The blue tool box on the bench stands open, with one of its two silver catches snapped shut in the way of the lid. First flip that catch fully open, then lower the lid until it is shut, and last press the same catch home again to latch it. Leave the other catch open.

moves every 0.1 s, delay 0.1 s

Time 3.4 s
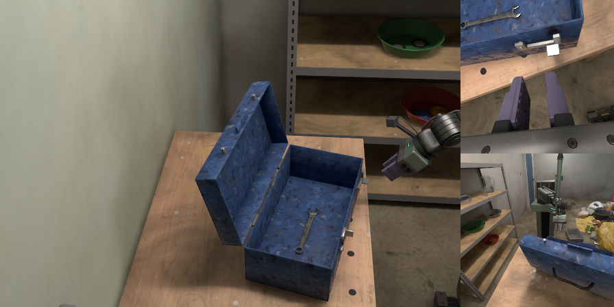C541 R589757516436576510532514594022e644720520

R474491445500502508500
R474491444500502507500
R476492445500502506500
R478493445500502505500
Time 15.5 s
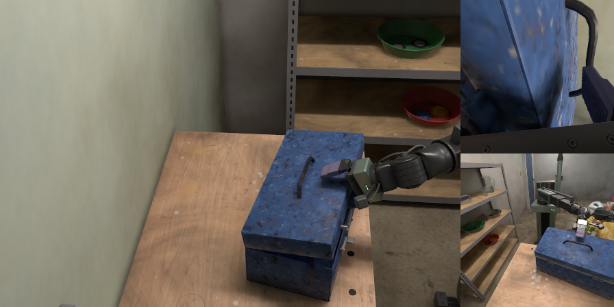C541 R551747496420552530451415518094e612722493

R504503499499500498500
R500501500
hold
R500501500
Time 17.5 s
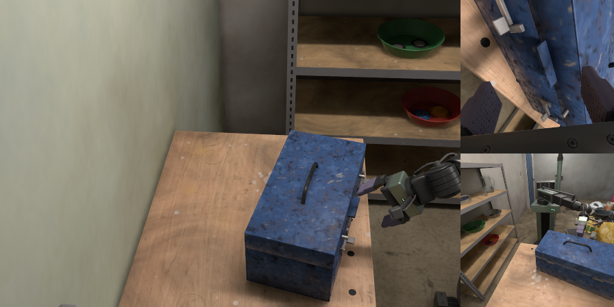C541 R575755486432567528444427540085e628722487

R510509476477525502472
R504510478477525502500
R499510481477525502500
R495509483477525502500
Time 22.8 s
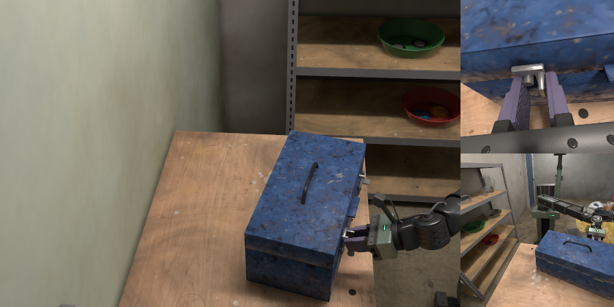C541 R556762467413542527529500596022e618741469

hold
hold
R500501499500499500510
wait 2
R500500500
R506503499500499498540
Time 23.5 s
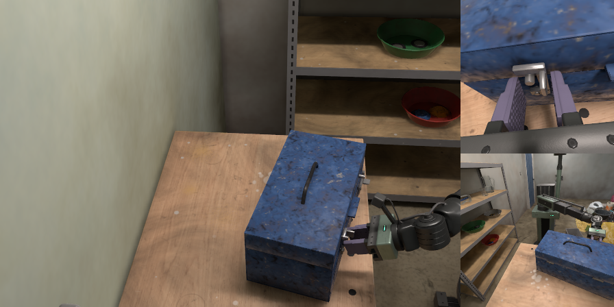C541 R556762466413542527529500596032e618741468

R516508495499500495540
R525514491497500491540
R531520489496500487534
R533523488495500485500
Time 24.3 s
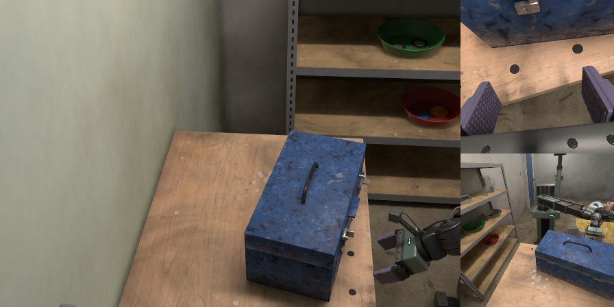C541 R576774459429568521529500596094e630741465

R508506497
hold
hold
hold
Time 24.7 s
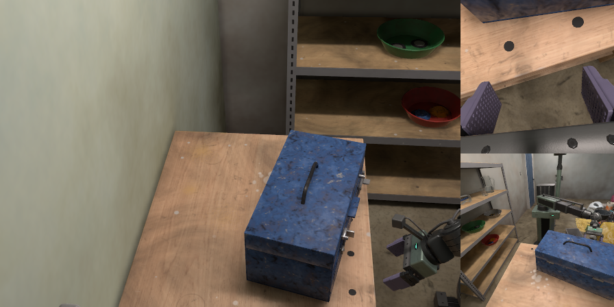C541 R581777458436574519529500596094e631741465

hold
hold
hold
hold
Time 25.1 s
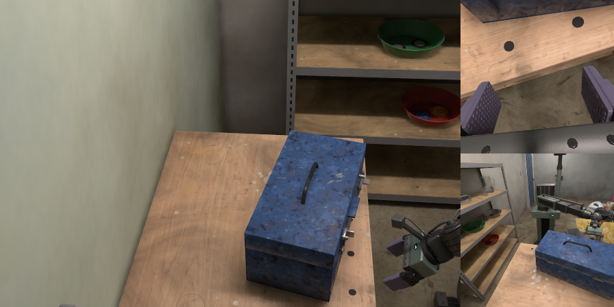C541 R581778458436574519529500596094e631741465

hold
hold
hold
hold
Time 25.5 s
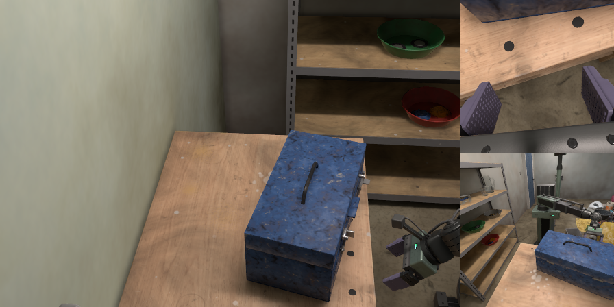C541 R581778458436574519529500596094e631741465

done
